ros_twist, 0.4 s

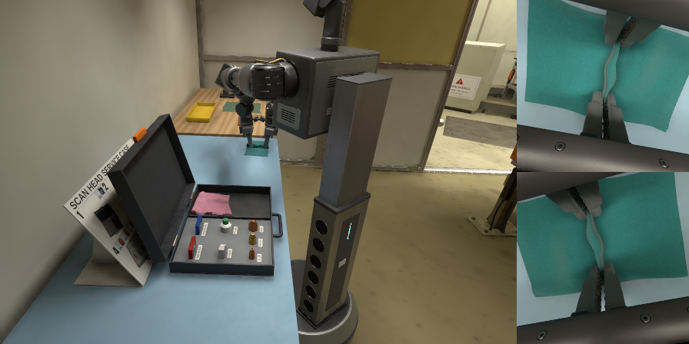R 481 -93 16, 11 14 -98, 75 -66 -1, 6. L 535 -33 17, -12 -13 -98, -75 67 0, 4. Base. Camera -720 915 697, 69 -55 -47, -61 -79 3

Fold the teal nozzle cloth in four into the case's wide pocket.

right_twist: {linear: {x: 0.011, y: 0.001, z: 0.182}, angular: {x: -0.01, y: -0.01, z: 0.04}}
right_gripper: {position: 0.000}
left_twist: {linear: {x: 0.006, y: -0.001, z: 0.179}, angular: {x: 0.01, y: 0.01, z: 0.05}}
left_gripper: {position: 0.000}
cmd_vel: {linear: {x: 0.000, y: 0.000}, angular: {z: 0.000}}
